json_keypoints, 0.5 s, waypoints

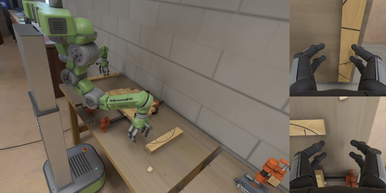R 255 -495 122, 0 0 -100, -100 -1 0, 65, tips 18 -41 147, 18 41 147, -18 41 146, -18 -40 146. L 523 451 75, 0 -1 -100, -1 100 -1, 68, tips 18 42 147, 18 -42 146, -18 -42 146, -18 42 146. Base. Camera -216 -985 807, 59 62 -52, 77 -63 13
{"right": {"points": [254.7, -495.2, 242.1, 297.5, -494.7, 122.1, 212.1, -495.4, 122.0], "thumb": [18.4, -40.7, 146.7], "index": [18.4, 40.7, 146.6], "middle": [-18.4, 40.6, 146.3], "ring": [-18.4, -40.5, 146.4]}, "left": {"points": [523.9, 452.1, 195.1, 523.0, 495.2, 74.7, 523.5, 407.3, 75.4], "thumb": [18.5, 42.2, 146.7], "index": [18.4, -41.7, 146.3], "middle": [-18.4, -41.6, 146.1], "ring": [-18.4, 42.1, 146.3]}, "base": [0.0, 0.0, 0.000]}

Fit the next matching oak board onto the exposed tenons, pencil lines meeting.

{"right": {"points": [253.7, -495.2, 241.7, 297.3, -494.9, 122.0, 211.7, -495.6, 121.4], "thumb": [18.4, -40.8, 146.7], "index": [18.4, 41.0, 146.6], "middle": [-18.4, 40.2, 146.1], "ring": [-18.4, -40.8, 146.4]}, "left": {"points": [536.7, 491.9, 193.1, 536.3, 536.0, 73.2, 536.4, 448.6, 72.9], "thumb": [18.5, 41.9, 147.1], "index": [18.4, -41.4, 147.0], "middle": [-18.4, -42.3, 146.0], "ring": [-18.4, 42.2, 146.0]}, "base": [0.3, -0.5, 0.000]}
